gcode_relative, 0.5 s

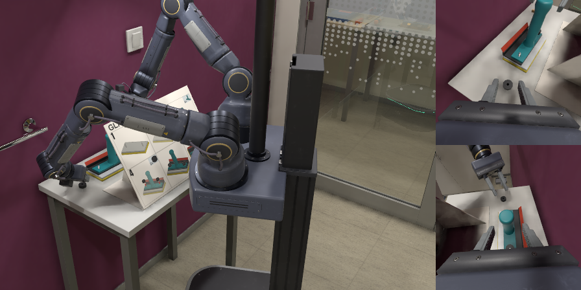R 494 -120 931, 32 63 -71, 89 -46 0, 60. L 563 72 851, 2 -73 -69, -100 -3 0, 43. Base. Camera -121 1331 1741, 14 -86 -49, -99 -17 1

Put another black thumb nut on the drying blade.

T1 G91 G1 X14.5 Y28.6 Z-37.1 A0.1 B0.2 C0.1 S50.1
T2 G91 G1 X0.7 Y-11.5 Z-27.7 A-0.6 B0.4 C-0.1 S39.5
